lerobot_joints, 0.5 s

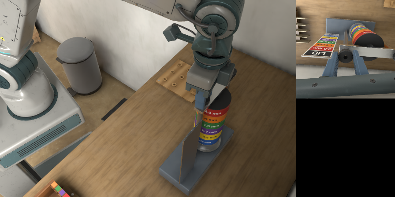R joints 55 26 -2 78 1 76 -169, 363 -455 328, 0 0 -100, 92 38 0, 29. Torso joints 522. Base. Camera 58 -698 822, 33 51 -79, 80 -60 -5
{"j1.pos": 55.2, "j2.pos": 25.7, "j3.pos": -1.6, "j4.pos": 78.2, "j5.pos": 0.6, "j6.pos": 76.3, "j7.pos": -169.3, "grip.pos": 26, "t1.pos": 522.4, "forward.pos": 0.0, "left.pos": 0.0, "turn_left.pos": 0.0}

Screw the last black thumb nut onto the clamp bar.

{"j1.pos": 53.1, "j2.pos": 25.9, "j3.pos": -4.6, "j4.pos": 79.8, "j5.pos": 1.9, "j6.pos": 74.3, "j7.pos": -154.1, "grip.pos": 16, "t1.pos": 522.4, "forward.pos": 0.0, "left.pos": 0.0, "turn_left.pos": 0.0}
